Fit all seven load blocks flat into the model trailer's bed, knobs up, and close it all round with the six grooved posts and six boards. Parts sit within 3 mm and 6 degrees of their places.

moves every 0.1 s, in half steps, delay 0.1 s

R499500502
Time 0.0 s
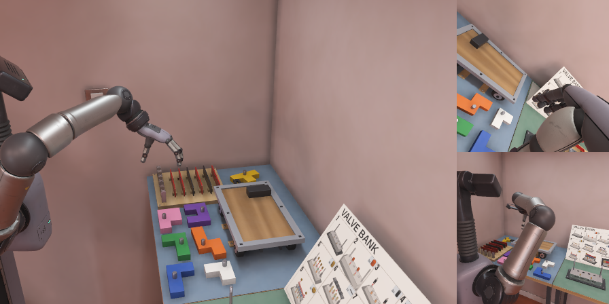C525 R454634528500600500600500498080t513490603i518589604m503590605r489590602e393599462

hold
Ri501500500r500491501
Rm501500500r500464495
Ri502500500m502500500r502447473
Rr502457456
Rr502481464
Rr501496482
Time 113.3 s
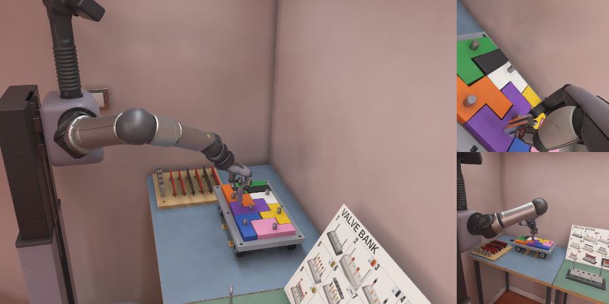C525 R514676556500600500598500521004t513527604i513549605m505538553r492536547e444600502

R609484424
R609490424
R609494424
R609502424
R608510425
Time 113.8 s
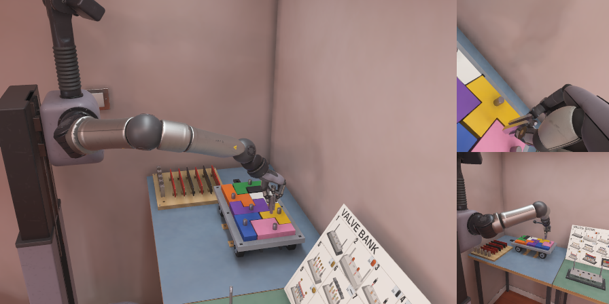C525 R538675539500600500598500521004t513527604i513549605m505538553r492536547e450607507

R595526433
R577540446
R548544466
R523540481
hold
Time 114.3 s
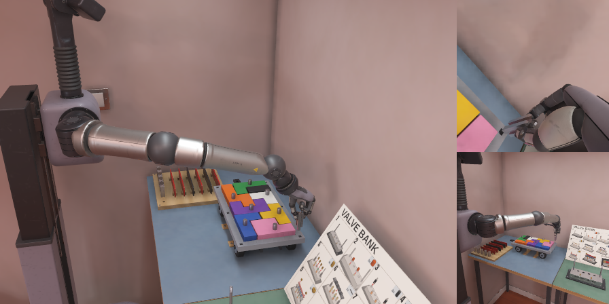C525 R554683528500600500598500521004t513527604i513549605m505538553r492536547e459622518

R499510499t501511497i502490497m500500499
Rt500507498i501494498
Ri501495498m500499501
Rr500500501
Rt501506498m500499502
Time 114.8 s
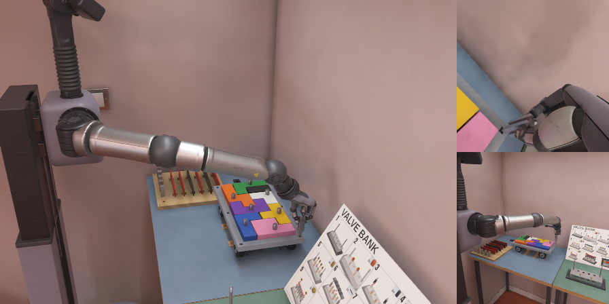C525 R554684528500600500598500521004t513527604i513551605m505537554r492536547e459624519

hold
hold
R497498503499502499500
R497500503497504500500
R497502503
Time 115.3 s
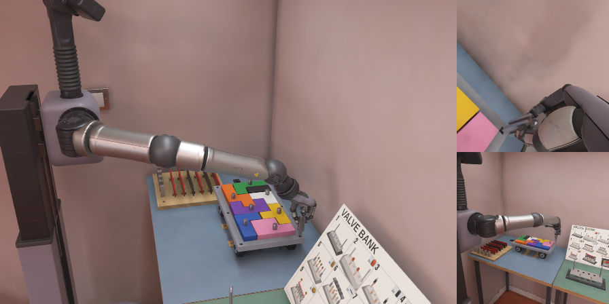C525 R554684528501600499598500520004t513527604i513551605m505537555r492536548e459623519

R497504503
R497508503
R497510503
R499512501
R497512500
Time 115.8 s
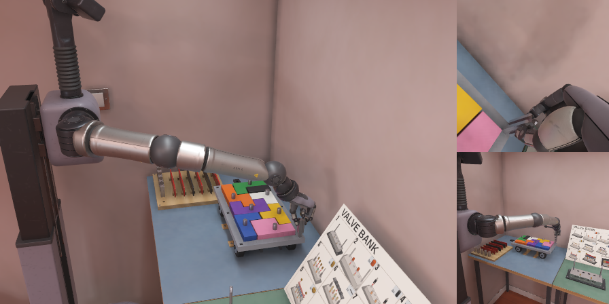C525 R554686529500600499598500519004t513527604i513551605m505537555r492536548e459624520

R497512500
R496510502
R497510503
R497510503
hold
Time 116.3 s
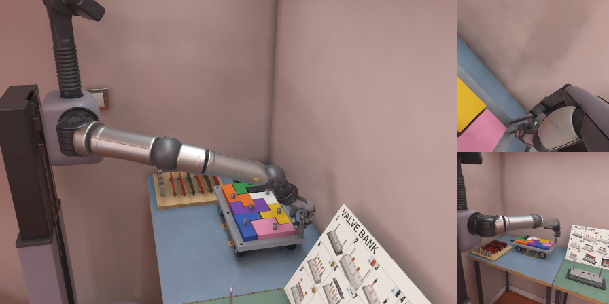C525 R554689528500600498598500519004t513527604i513551605m505537555r492536548e459626520

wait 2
Rt500504499i500497499
R499496501t500501500i500499500
Rt500498500i500501500
Rt500497500i500502500
Rt500496500i500504500
Rt500495500i500506500m500500502r500499501
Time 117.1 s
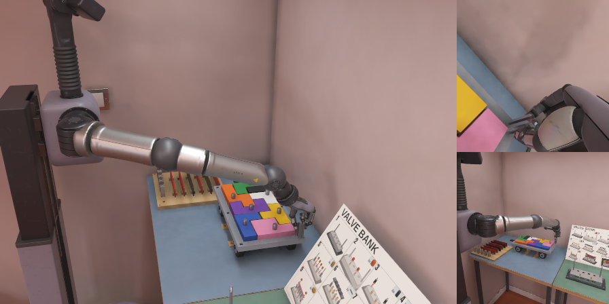C525 R554689528500600499598500519007t513525604i513552605m505537555r492536548e459627521

Rr500499504
Rr500498505
Rm500500505r500499505
Ri499501500m500500505
Rr500500502
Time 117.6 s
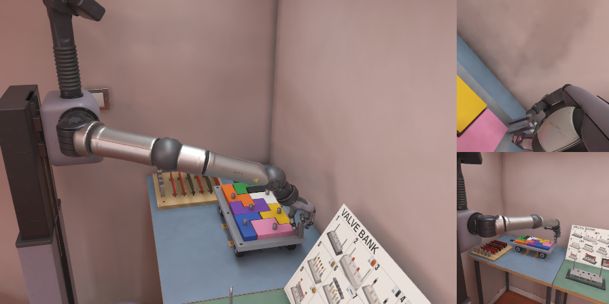C525 R554689528500600499598500519014t513520604i513558605m505537560r492534554e459627521

Rm500500502
R496492502
R496478502m500500501
R496460502
R494440503
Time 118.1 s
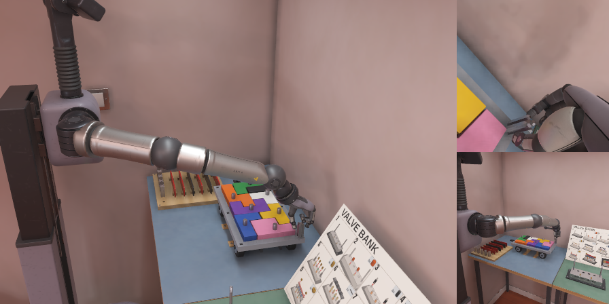C525 R554687529500600499598500519015t513520604i512559605m505536562r492534555e459624520

R481434515e483450465
R453444536
R424462558
R402478573500498500500
R393490581e460428460
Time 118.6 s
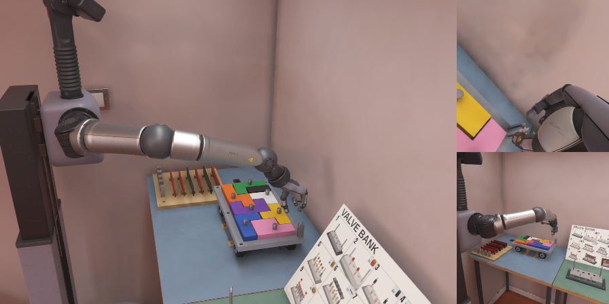C525 R544676536501600498598499519015t513520604i512559605m505537562r492534555e453610510

R389498585
R390500586
R389504585
R389506585501500501500e481468494
R390508583e488482495
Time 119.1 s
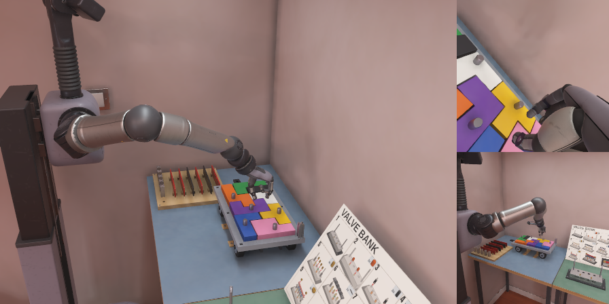C525 R521677554501600498598499520015t513520604i512559605m505537562r492534555e447598507

R393508583
R393510583501498501500
R393512586
R393514586
R393514583
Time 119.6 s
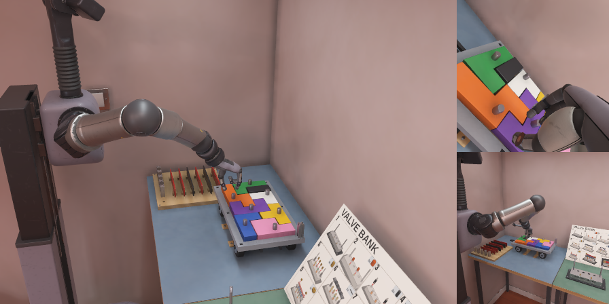C525 R498679572501600499598499521015t513520604i512559605m505537562r492534555e447595509

R393516583
R394518582
R393520583
R394522582
R393522583
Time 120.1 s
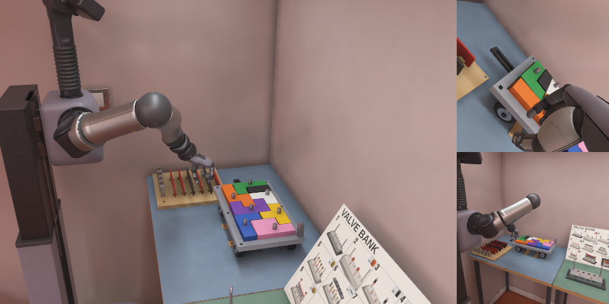C525 R475683589501600499598500521015t513520604i512559605m505537562r492534555e454595523

R394526582501498501500
R394528582e528532611
R396532580
R396538580
R402542576
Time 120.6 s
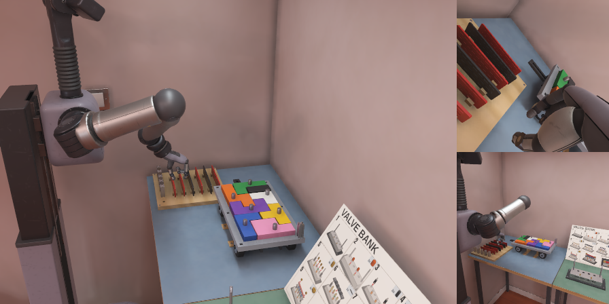C525 R453690607500600499598500521015t513520604i512559605m505537562r492534555e460602548

R413548567
R433548552
R456542533
R477530516
R492516506
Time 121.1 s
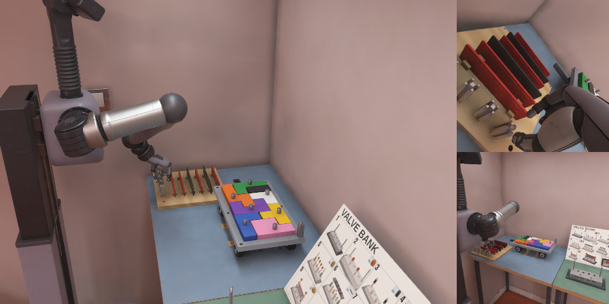C525 R439699617500600499598500521015t513520604i512559605m505537562r492534555e458612567

hold
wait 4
R501500499
hold
hold
R500500500
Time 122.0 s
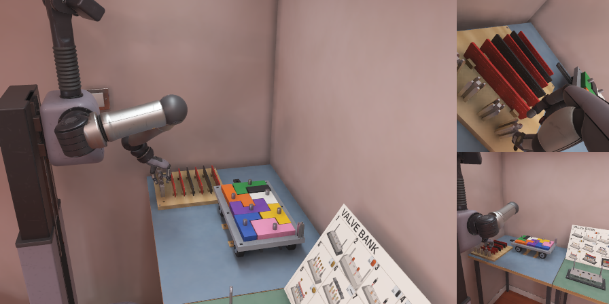C525 R440700617500600500598500522015t513520604i512559605m505537562r492534555e458612567

hold
hold
Re505516491
Re516546471
Re521570457
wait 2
